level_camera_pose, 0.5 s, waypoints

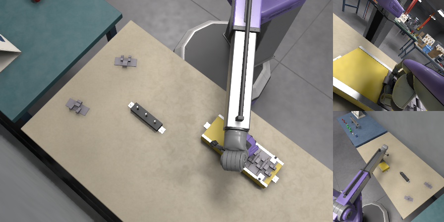R 284 1385 336, -1 100 2, 67 -1 74, 1, tips 18 31 104, 19 62 105, 7 32 73, -8 28 67, -17 31 59. Base. Camera 1426, 1 95 33, 100 -1 0
R571846334499600502567499574001t500500500i500500500m500500500r500500500l500500500 B500500500

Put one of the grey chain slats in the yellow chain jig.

R572846333499600502567499574000t500501498i500497498r500500499l501500500
